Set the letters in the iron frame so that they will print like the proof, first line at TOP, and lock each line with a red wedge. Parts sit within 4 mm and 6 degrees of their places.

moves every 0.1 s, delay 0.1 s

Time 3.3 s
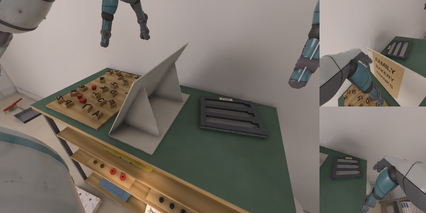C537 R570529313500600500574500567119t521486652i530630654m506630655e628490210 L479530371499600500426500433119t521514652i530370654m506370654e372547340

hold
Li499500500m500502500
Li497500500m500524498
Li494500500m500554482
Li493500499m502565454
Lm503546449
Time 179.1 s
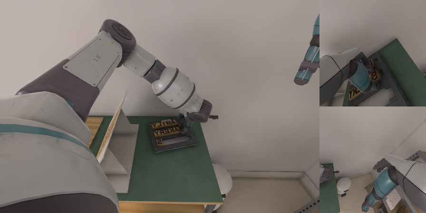C537 R585535326500600500574500568119t521486652i530630654m506630655e638526231 L536663406477597497524503403025t521473653i522411654m509444578e465536378

Li500498500m500502509
L500494500m500502509
L499486500m499500507
L494470500500501499500m499500505
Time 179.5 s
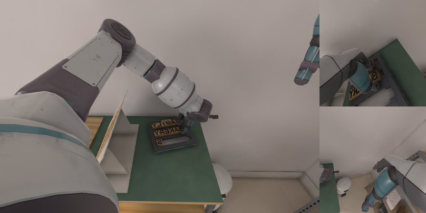C537 R585535326500600500574500568119t521486652i530630654m506630655e638526231 L536661406477597497524503403027t521475653i522409654m509446588e465536378

L486456499499503499500
L475444499498505497500m500500502
L466439500497507494500e418481489
L462439500496507491500e405494484
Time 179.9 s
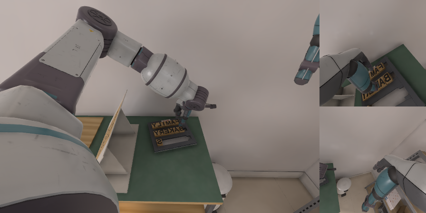C537 R585535326500600500574500568119t521486652i530630654m506630655e638526231 L529643406480598497519501402027t521475653i522408654m508446592e451528377

L462443500495507489500
L464446500494506488500
L466446502494506487500
L466448501495506487500
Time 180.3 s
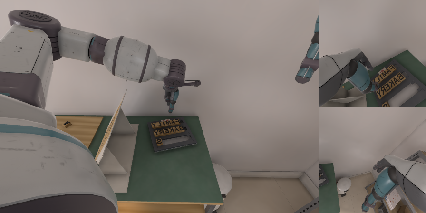C537 R584533326500600500574500568119t521486652i530630654m506630655e638525231 L515618405495600492509493401028t521475653i522408654m508446592e414528367

L463449500495506487500
L461447499496506487500e443558462
L455449498497507489500e453560461
L448452495498507492500e462560461
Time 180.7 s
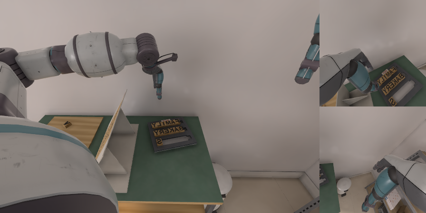C537 R585534326500600500574500568119t521486652i530630654m506630655e638526231 L501598405512598487499487401028t521475653i522408654m508446592e386549353

L439464491499507495500e469564459
L435471489501506496500e475563457
L430484485502506498500e478560453
L428494483502507499500e482557451
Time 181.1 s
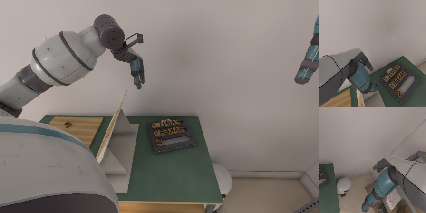C537 R585534326500600500574500568119t521486652i530630654m506630655e638525231 L478584401519597486488488401028t521475653i522408654m508446592e373575336

L428500482502507499500e485553448
L428504482501507499500e488547448
L429511481502507499500e491543446
L430517480502507499500e493540445
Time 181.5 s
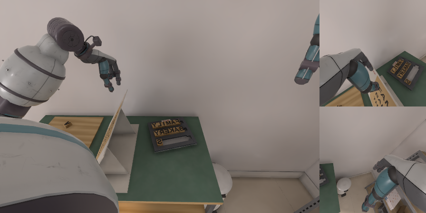C537 R585534326500600500574500568119t521486652i530630654m506630655e638526231 L450583394521597488479492403028t521475653i522408654m508446592e367597315

L433523480502506500500
L435528480503506501500
L437534479503507503500
L440537479504507504500
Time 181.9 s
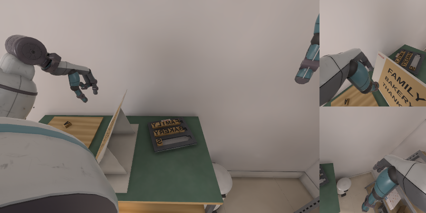C537 R585534326500600500574500568119t521486652i530630654m506630655e638525231 L423593385520597491470497405028t521475653i522408654m508446592e366613292

L442539479505507506500
L443540479505507507500
L443539478505507508500
L444539478506507508500
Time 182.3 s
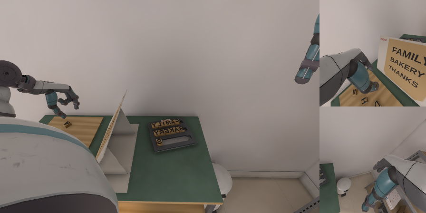C537 R585534326500600500574500568119t521486652i530630654m506630655e638525231 L399608377512599496460501408028t521475653i522408654m508446592e367622270

L443539478506507508500
L444540479505507508500
L444540479505507508500
L444540479505507508500
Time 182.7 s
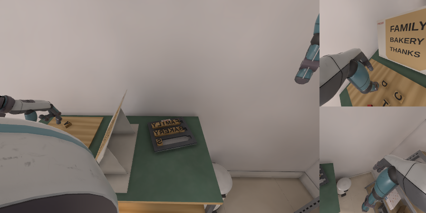C537 R585534326500600500574500568119t521486652i530630654m506630655e638525231 L376624368502600503451503413028t521475653i522408654m508446592e370626251

L443540478504507507500
L443539478503507507500e506501478
L444539479502507505500
L446538481502507504500
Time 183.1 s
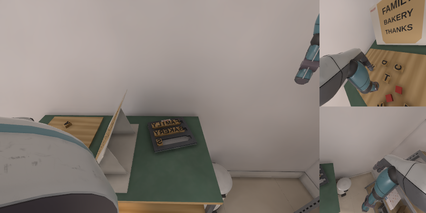C537 R585534326500600500574500568119t521486652i530630654m506630655e638526232 L353640359493599509442503418028t521475653i522408654m508446592e373627239

L453534483501506503500
L462529486500504502500
L476522491500503501500
L487517496
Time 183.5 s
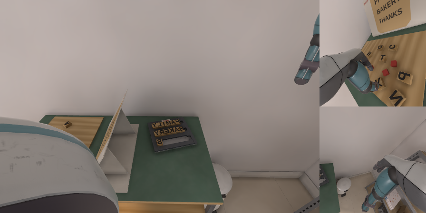C537 R585534326500600500574500568119t521486652i530630654m506630655e638526231 L335654353492599510436503423028t521475653i522408654m508446592e373626236

L496509499
hold
L501500500
hold
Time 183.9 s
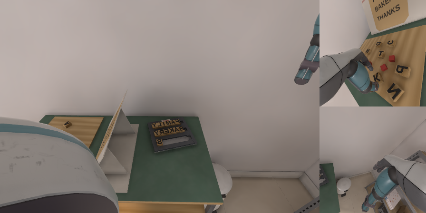C537 R585535326500600500574500568119t521486652i530630654m506630655e638526231 L333657352492599511436503424028t521475653i522408654m508446592e373627236

hold
L500509500
L500517500499500500500t500499500i500501500
L500519499t500495500i500504500
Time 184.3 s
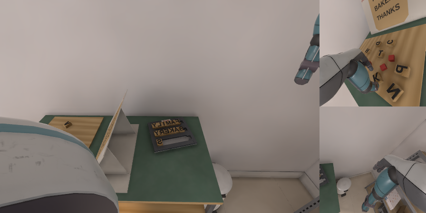C537 R585534326500600500574500568119t521486652i530630654m506630655e638526231 L333659352491599510436502424028t521475653i522408654m508446592e373627236

L500513500
L500507500t500496500i500504500
Lt500497500i500504500
Lt500501500i500501500
